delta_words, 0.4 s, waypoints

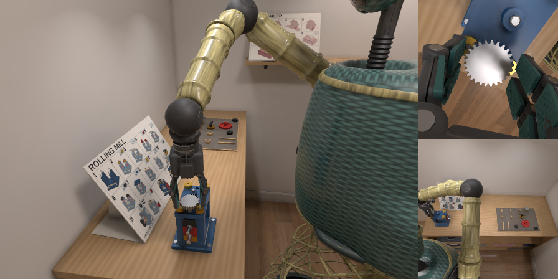R -59 427 522, 0 100 0, 100 0 8, 58. Base. Camera 624, -1 44 90, 100 1 0

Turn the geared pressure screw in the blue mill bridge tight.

R up 3 away 1 ccw 50 B500500500
